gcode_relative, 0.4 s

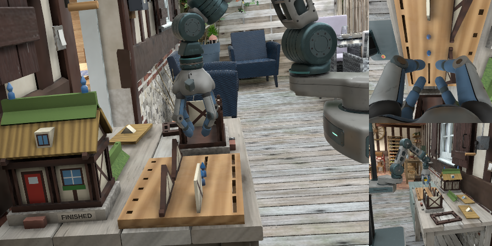R 508 13 155, 0 -1 -100, 67 -74 1, 38, tips 0 -29 157, 28 0 157, 0 29 157, -29 0 157. Base. Camera 459 1105 460, 7 -96 -25, -99 -5 -10

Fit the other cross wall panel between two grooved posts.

G91 G1 X1.7 Y94.2 Z-4.5 A0.0 B0.0 C0.0 S38.8
